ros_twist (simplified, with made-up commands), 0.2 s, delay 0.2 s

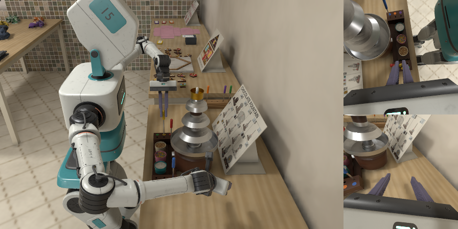R 530 -265 136, 38 66 -64, 87 -50 0, 74. L 317 143 193, 1 -35 -94, -100 -2 0, 12. Base. Camera 336 -1056 910, 1 86 -51, 100 -2 0

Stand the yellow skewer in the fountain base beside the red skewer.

right_twist: {linear: {x: 0.000, y: 0.000, z: 0.000}, angular: {x: 0.00, y: 0.00, z: 0.00}}
right_gripper: {position: 0.074}
left_twist: {linear: {x: 0.001, y: 0.001, z: -0.044}, angular: {x: 0.00, y: 0.00, z: 0.00}}
left_gripper: {position: 0.000}
cmd_vel: {linear: {x: 0.000, y: 0.000}, angular: {z: 0.00}}
